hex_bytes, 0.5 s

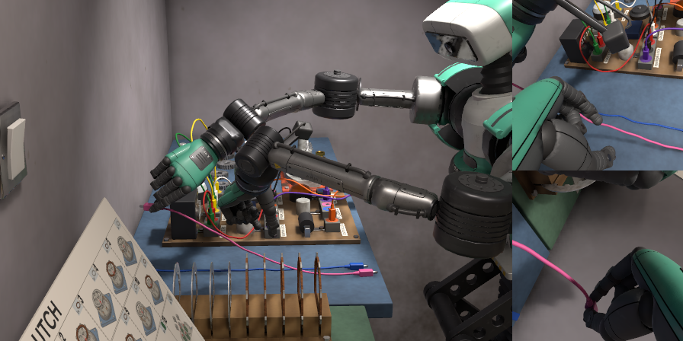R -185 447 1260, -74 65 16, -22 0 -98, 1, tips 15 35 124, 16 58 125, 6 44 66, -10 42 59, -22 41 53. L 6 476 1219, 30 93 22, 61 0 -80, 17, tips 15 -25 124, 15 -69 125, 6 -44 74, -10 -40 66, -22 -39 60. Base. Camera 591, 0 29 96, 100 2 0

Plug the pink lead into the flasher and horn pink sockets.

4E672E33BA157F59DAFFF80080080080080080080080080080080080080080080076B7A18967C280F884D2F800800800800800800800800800800800800800800800800800800
